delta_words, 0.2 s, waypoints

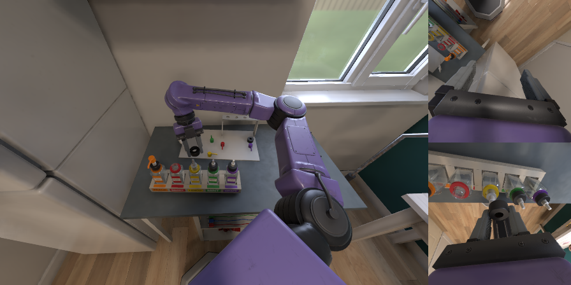R -75 422 360, 17 94 -28, 94 -7 33, 38. L -399 119 26, 0 100 0, -79 0 -61, 94. Base. Head -38 46. Camera 653, 0 72 69, 100 0 0

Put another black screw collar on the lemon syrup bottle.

R left 7 down 13 near 17 tipnear 5 ccw 10 tipleft 3 close 5 L right 0 B500500500
